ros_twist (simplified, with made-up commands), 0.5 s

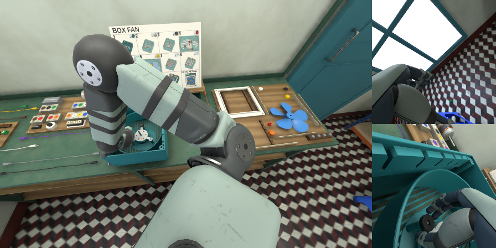R 471 -136 63, 0 1 -100, 87 -50 0, 31, tips 13 18 104, 20 61 105, 6 61 105, -8 34 55. L 140 590 169, 0 0 -100, -63 -78 0, 81, tips 13 10 103, 18 -89 104, 3 -89 105, -11 -90 102. Base. Head -57 57. Camera 90 -55 638, 29 -46 -84, -84 -54 0

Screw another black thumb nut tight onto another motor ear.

right_twist: {linear: {x: 0.002, y: -0.001, z: 0.001}, angular: {x: -0.01, y: -0.01, z: 1.56}}
right_gripper: {position: 0.031}
right_thumb: {thumb_x: 0.000, thumb_y: 0.000, thumb_z: 0.000}
right_index: {index_x: 0.000, index_y: 0.000, index_z: 0.000}
right_middle: {middle_x: 0.000, middle_y: 0.000, middle_z: 0.000}
right_ring: {ring_x: 0.000, ring_y: 0.000, ring_z: 0.000}
left_twist: {linear: {x: 0.001, y: -0.001, z: 0.000}, angular: {x: 0.00, y: 0.00, z: 0.00}}
left_gripper: {position: 0.081}
left_thumb: {thumb_x: 0.000, thumb_y: 0.000, thumb_z: 0.000}
left_index: {index_x: 0.000, index_y: 0.000, index_z: 0.000}
left_middle: {middle_x: 0.000, middle_y: 0.000, middle_z: 0.000}
left_ring: {ring_x: 0.000, ring_y: 0.000, ring_z: 0.000}
cmd_vel: {linear: {x: 0.000, y: 0.000}, angular: {z: 0.000}}
head: {pan: 0.00, tilt: 0.00}
